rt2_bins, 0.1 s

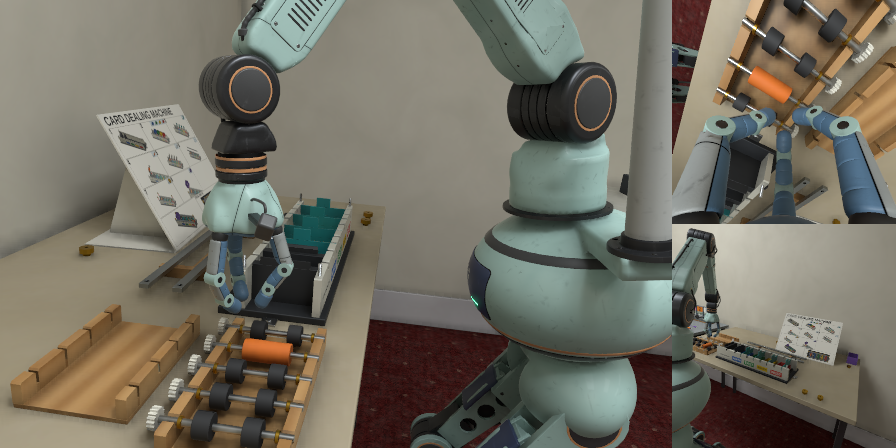R 387 282 96, -5 -1 -100, 100 4 -5, 22, tips 0 -19 146, 16 10 147, -16 9 147. Base. Camera 222 853 368, 10 -96 -28, -99 -12 7

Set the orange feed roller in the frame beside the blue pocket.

0 128 129 121 128 128 126 216 128 128 128 128 128 128 128 128 128 128 128 128
